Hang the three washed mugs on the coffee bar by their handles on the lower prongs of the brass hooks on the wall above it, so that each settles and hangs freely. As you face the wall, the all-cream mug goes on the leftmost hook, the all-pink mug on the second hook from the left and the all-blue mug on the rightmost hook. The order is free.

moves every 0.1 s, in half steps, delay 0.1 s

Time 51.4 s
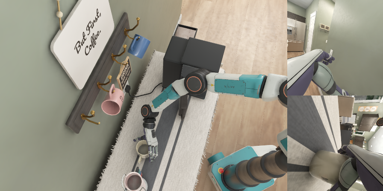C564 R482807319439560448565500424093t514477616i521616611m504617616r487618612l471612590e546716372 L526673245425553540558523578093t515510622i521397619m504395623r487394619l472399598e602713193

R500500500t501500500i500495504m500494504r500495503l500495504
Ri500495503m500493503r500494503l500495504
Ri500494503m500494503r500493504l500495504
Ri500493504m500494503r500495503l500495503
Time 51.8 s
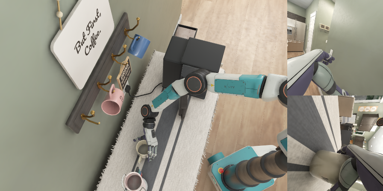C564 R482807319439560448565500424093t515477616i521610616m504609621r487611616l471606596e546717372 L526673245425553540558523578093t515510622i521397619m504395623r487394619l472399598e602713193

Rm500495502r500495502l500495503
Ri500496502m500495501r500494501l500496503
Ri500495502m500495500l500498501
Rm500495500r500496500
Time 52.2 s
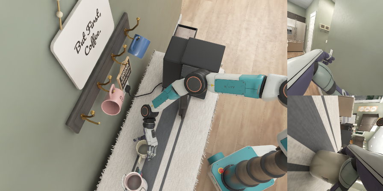C564 R482807319439560448565500424093t515477616i521603619m504603623r488604619l471600599e546717372 L526673245425553540558523578093t515510622i521397619m504395623r487394619l472399598e602713193

Rm500495500r500495500l500499501
Ri500498501m500495500r500495500l501497502
R502498499i500496501m500495500r500494500
Rm500495500r500495500l500496502
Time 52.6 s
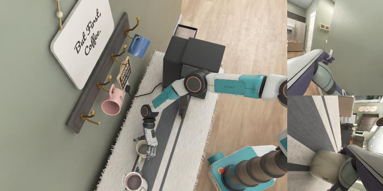C564 R482807320439560448565500424093t515477616i521600620m504597623r488598619l472598600e546716373 L526673245425553540558523578093t515510622i521397619m504395623r487394619l472399598e602713193

R500498500i500496501m500495500r500495500l500496502
R499500498i500502499m500495500r500495500
Ri500507498m500495500r500495500l500496502
Rm500495500r500495500l500496502
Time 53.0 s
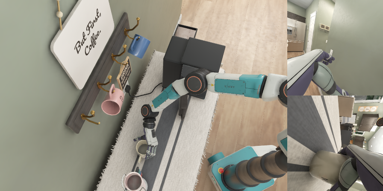C564 R482807319439560448565500424093t515477616i521598621m504591623r488592619l472594602e546717372 L526673245425553540558523578093t515510622i521397619m504395623r487394619l472399598e602713193

R500498500i500506498m500495500r500495500l500496502
Rm500495500r500495500l500496501
Rm500499500r500495500l501496501 L501500502
Rt500515506i500491503m500496500r500505500l500502499
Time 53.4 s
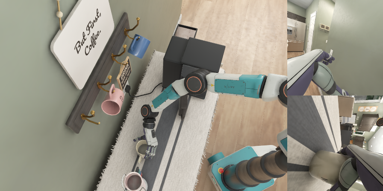C564 R482807319439560448565500424093t516477616i521605619m504587623r488586619l472588604e546716372 L526673245425553540558523578093t515510622i521397619m504395623r487394619l472399598e602713193

Rt501533508i500482504m500491499
Rt502545507i499475505m500486498
Rt502534502m500485497
Rt501533499i499471500m500470493r500493500l500498501
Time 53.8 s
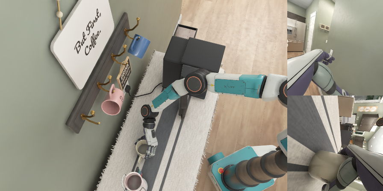C564 R482807319439560448565500424073t516500623i521593622m504584623r488591619l472591603e545716372 L526673245425553540558523578093t515510622i521397619m504395623r487394619l472399598e602713193

R501494502t501539495l501495502
R501486502t501539496i500471500l501492503
R500472500r500494500l501491503
R500460500r500493500l500491502
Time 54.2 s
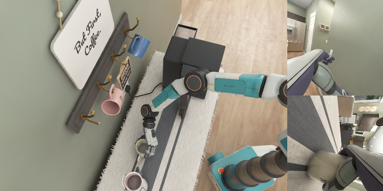C564 R482805319439560448565501424070t516498622i521588623m503580624r488584619l473585606e545714375 L526673245425553540558523578093t515510622i521397619m504395623r487394619l472399598e602713193

R503448501e495454528
R503440501t499541496r500494499
R500440500r500494499 L500498500
R500442500
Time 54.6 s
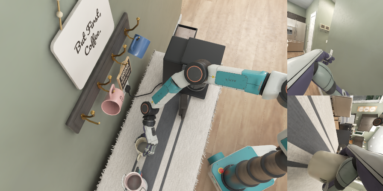C564 R482794319439560448565501424070t516499623i521588623m503580624r488579619l472578607e545703381 L527673245425553540558523578093t515510622i521397619m504395623r487394619l472399598e602713193

R501450502
R501462502
R500480500
L500500500
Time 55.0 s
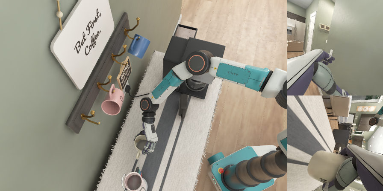C564 R481784320439560448565501424071t516499623i521588623m503580624r487578619l472577607e546698385 L526673245425553540558523578093t515510622i521397619m504395623r487394619l472399598e602713193

R502498499t498540495i499474499 L502500499
hold
hold
hold
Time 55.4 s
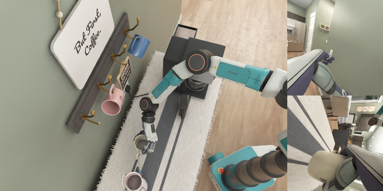C564 R482784319439560448565500424070t516499623i521588623m503580624r487578619l472577607e546698385 L526673245425553540558523578093t515510622i521397619m504395623r487394619l472399598e602713193

R501478502496502500500
R502456504492506502500
R506438506490508503500 L503498501
R507426508488510502500
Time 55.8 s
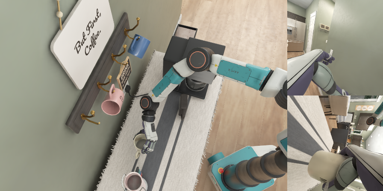C564 R482778320437558448563498422070t516499623i521588623m503580624r487578619l472577607e549695391 L526673245425553540558523578093t515510622i521397619m504395623r487394619l472399598e602713193

R505414509484512504500
R505406509480512504500
R507402508478514505500e538474545
R508402507476516506500
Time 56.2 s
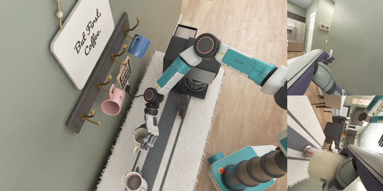C564 R482759322431549447555489417070t516499623i521588623m503580624r487578619l472577607e558689402 L526673245425553540558523578093t515510622i521397619m504395623r487394619l472399598e602713193

R505402502473520505500t497540496m502474493r500496500
R501402497473522505500
R497404490472524506500
R493404483468526508500
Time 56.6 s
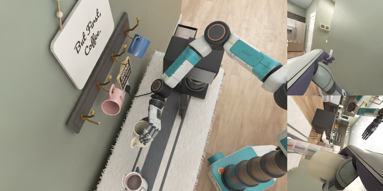C564 R482736322420535451542474413071t516499623i521588623m504580624r487579619l472577607e567687410 L526673245425553540558523578093t515510622i521397619m504395623r487394619l472399598e602713193

R486406478468528508500
R477408474467528507500
R469416472467530507500 L501500502
R460424472470530507500
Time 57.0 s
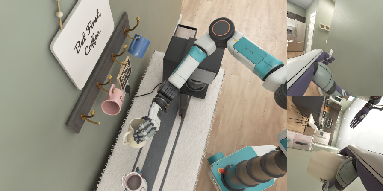C564 R478715317409520463525454415071t516499623i521588623m504580624r487579619l472577607e567687409 L526673245425553540558523578093t515510622i521397619m504395623r487394619l472399598e602713193

R453440480473528508500e460502469
R450456488476526506500
R454476500481522506500
R465494510486514503500
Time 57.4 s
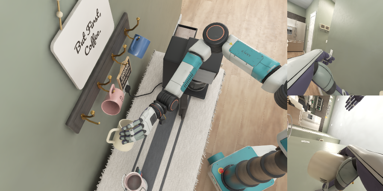C564 R467703314403510479511439422071t516499623i521588623m504580624r487579619l472577607e559688403 L526673245425553540558523578093t515510622i521397619m504395623r487394619l472399598e602713193

R481498511492508502500t498541495i499475500m501475493r501497500
hold
hold
L502498499
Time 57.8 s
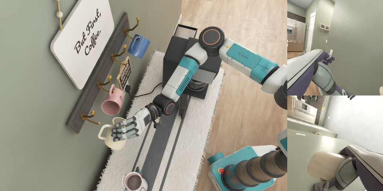C564 R463703315402508484507435424072t515499623i522590623m505581624r488580620l472577607e558689402 L526673245425553540558523578093t515510622i521397619m504395623r487394619l472399598e602713193

hold
hold
R490504510496502500500
R477512520493502499500
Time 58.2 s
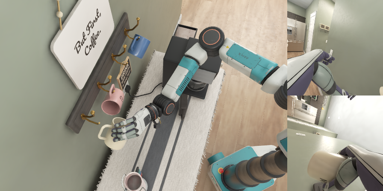C564 R462704316402507484507434425072t515499623i522590623m505581624r488580620l472577607e557689401 L526673245425553540558523578093t515510622i521397619m504395623r487394619l472399598e602713193

R476512522 L503498501
R477510524
R481508524500502500500 L500500500
R487506523t500541495i498472499m500475493r500497500
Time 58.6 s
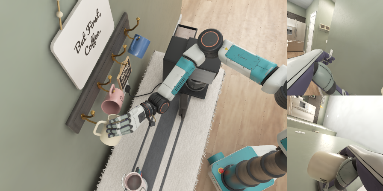C564 R456707321401507485506433426072t515499623i522590623m505581624r488580620l472577607e557690400 L526673245425553540558523578093t515510622i521397619m504395623r487394619l472399598e602713193

R492506523 L503498501
R493508517
R491512509
R489516501i499475500r500496500
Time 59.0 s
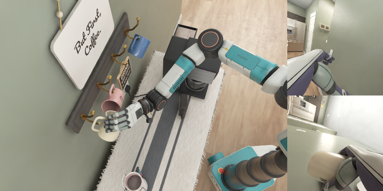C564 R454710325401508485506433426071t516499623i521588623m505581624r488580620l472577607e557691400 L526673245425553540558523578093t515510622i521397619m504395623r487394619l472399598e602713194

R489516497500500504500
R489514497501500511500
R490514499502500517500
R490514499502500520500i499472500
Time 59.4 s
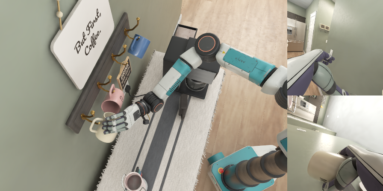C564 R451713324401500485511434426072t516499623i521590623m505581624r488580620l472577607e553693396 L526673245425553540558523578093t515510622i521397619m504395623r487394619l472399598e602713193

R488514500503498521500
R488516500503498521500
R488514500503500521500
R490512499503500521500
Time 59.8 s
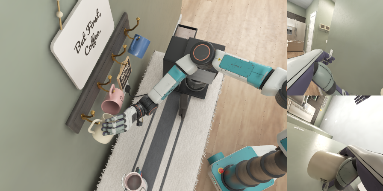C564 R448717324403484484523438424071t516499623i521590623m505581624r488579620l472577607e549698390 L526673245425553540558523578093t515510622i521397619m504395623r487394619l472399598e602713193

R491508500502500517500
R496506500502500512500
R497502499
R498500496499500503500
